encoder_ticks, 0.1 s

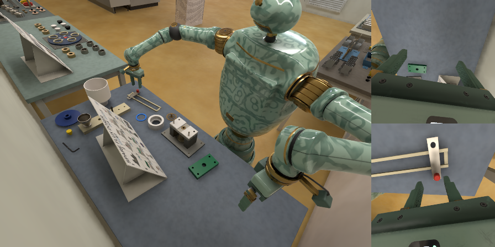R joints 83 71 -97 69 116 -80 -11, 459 -569 81, 0 0 -100, 51 -86 0, 46. L joints 137 70 -118 107 -115 117 -94, 435 388 329, 0 1 -100, 100 0 0, 110. Torso joints 307. Base. Camera 730 436 792, -39 -57 -73, -86 50 7
2987,2861,942,2836,3370,1142,1923,46,3607,2847,705,3270,738,3375,975,110,307,0,0,2048

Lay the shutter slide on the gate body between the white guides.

2963,2851,938,2800,3368,1173,1943,46,3607,2847,705,3270,738,3375,975,110,307,0,0,2048
